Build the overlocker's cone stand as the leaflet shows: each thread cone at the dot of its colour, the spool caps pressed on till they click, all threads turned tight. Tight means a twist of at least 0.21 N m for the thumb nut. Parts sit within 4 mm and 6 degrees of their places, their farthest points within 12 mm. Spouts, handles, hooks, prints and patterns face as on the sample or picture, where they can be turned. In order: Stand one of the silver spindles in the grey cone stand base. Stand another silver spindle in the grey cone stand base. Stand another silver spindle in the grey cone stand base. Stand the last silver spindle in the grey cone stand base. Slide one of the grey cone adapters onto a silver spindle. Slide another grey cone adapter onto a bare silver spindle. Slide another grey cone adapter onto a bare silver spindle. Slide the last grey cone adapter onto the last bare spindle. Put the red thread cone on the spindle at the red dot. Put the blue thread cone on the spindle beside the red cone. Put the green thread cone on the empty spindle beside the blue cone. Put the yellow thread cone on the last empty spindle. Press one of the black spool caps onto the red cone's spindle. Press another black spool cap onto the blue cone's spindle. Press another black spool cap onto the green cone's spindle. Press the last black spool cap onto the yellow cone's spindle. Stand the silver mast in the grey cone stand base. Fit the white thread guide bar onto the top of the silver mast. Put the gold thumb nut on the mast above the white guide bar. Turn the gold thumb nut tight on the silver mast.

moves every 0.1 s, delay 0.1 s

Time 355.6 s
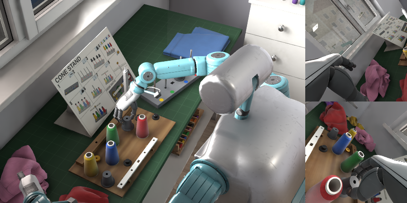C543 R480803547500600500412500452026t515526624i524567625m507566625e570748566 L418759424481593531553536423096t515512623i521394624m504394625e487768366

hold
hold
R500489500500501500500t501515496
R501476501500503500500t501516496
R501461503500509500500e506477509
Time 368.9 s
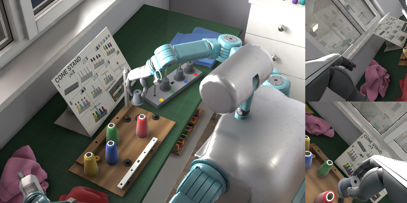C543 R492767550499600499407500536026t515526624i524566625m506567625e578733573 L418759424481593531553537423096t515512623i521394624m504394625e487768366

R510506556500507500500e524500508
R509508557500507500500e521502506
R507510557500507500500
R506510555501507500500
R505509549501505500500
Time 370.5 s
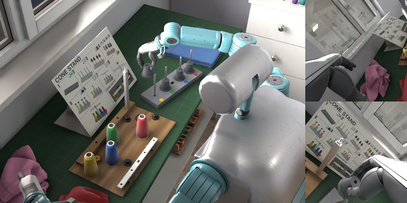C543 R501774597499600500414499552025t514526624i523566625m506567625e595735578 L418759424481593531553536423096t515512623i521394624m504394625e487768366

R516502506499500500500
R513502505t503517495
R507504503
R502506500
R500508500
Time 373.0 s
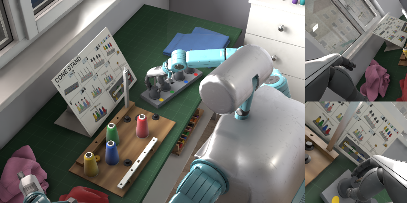C543 R508808599498600499414499552030t514524624i524568625m506569625e601748576 L418759424481593531553536423096t515512623i521394624m504394625e487768366

Rt501495500i500506500
R500496500
R500485500
R500470500i500501500
R500456500e503480505
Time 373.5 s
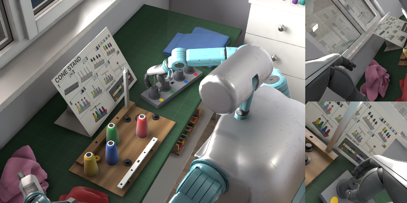C543 R508804599498600499414499552041t515519624i524575625m506575625e602747576 L418759424481593531553536423096t515512623i521394624m504394625e487768366

R500450501
R500452500
R499463494500499499500t500496500i500504500m500504500
R496477484500498499500
R493490471500495500500
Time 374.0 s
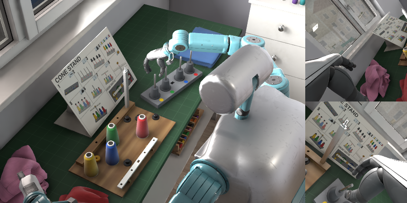C543 R508782597498600499414499551045t515517624i524577625m506577625e603738578 L418759424481593531553536423096t515512623i521394624m504394625e487768366

R490500458500492500500
R488506449500490500500
R487509444500489499500e486504498
R487510444500489499500e483504497
R487509444500489500500e480505496
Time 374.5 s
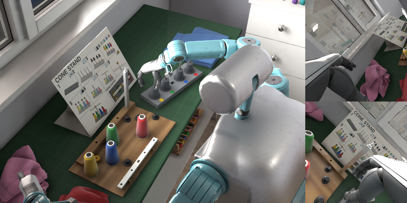C543 R503783573499600499407499537049t515515624i524579625m506579625e599739578 L418759424481593531553536423096t515512623i521394624m504394625e487768366

R487510445500489500500
R487509446500490500500
R489507452500491499500
R492505464
R495503478500498500500
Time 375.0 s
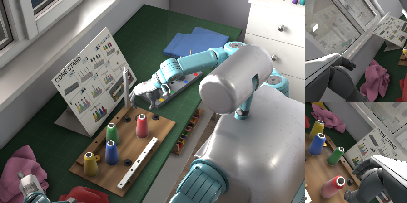C543 R496787547500600500402500520049t515515624i524579625m506579625e587743575 L418759424481593531553536423096t515512623i521394624m504394625e487768366

R498502490
hold
hold
R500507500
R500515501
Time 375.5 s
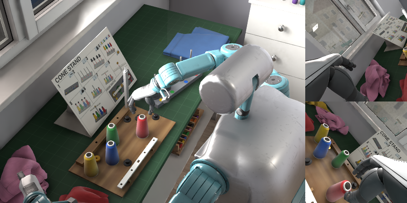C543 R496788543500600500402500520049t515515624i524579625m506579625e584744574 L418759424481593531553536423096t515512623i521394624m504394625e487768366

R501522501
R501523501t500504500i500497500m500497500
R500520500t500506500i500495500m500495500
R500515499i500495500m500495500e500504499
R500508500t500505500i500495500m500495500
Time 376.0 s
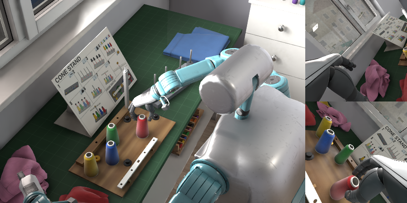C543 R496798543500600500402500520042t515519624i524575625m506575625e585749572 L418759424481593531553536423096t515512623i521394624m504394625e487768366

R500503500t500504500i500495500m500495500
Rt500504500i500495500m500495500
R500500500t500501500i500499500m500499500
R500499500t501507499i500498500m500497499
R500497500t501514497i499495499m500495498
R500489500t502518496i499492498m500492497
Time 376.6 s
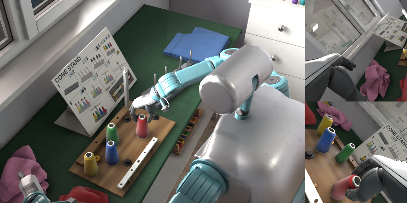C543 R496800543500600500402500520035t515521625i524572626m506571626e585749572 L418759424481593531553536423096t515512623i521394624m504394625e487768366

R500482500t501516496
R500479500t501517496i499490498m500491497
R500481500
R500488500
R500495500
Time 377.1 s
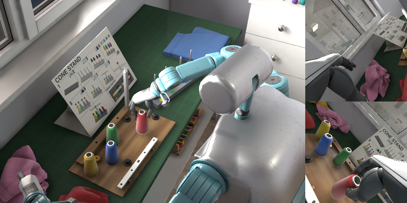C543 R496792543500600500402500520033t515523624i524571625m507571625e585746573 L418759424481593531553536423096t515512623i521394624m504394625e487768366

hold
hold
hold
R505496509
R510491519500501500500
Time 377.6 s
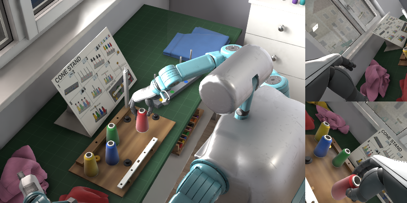C543 R496791543500600500402500520033t515523624i524571625m507570625e584745573 L418759424481593531553536423096t515512623i521394624m504394625e487768366

R517483532500505500500
R522477540500508500500e530483510
R524475544500511500500e532481509
R525475545500512500500
R525475546500512500500
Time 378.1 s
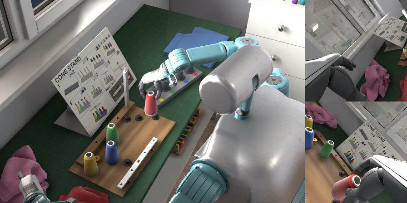C543 R506781562499600500405500532033t515523624i524571625m507570625e597739578 L418758424481593531553537423096t515512623i521394624m504394625e487768366

R525476547500511500500
R525477547500511500500
R526478547500512499500
R526479547500512499500
R525480548500512500500
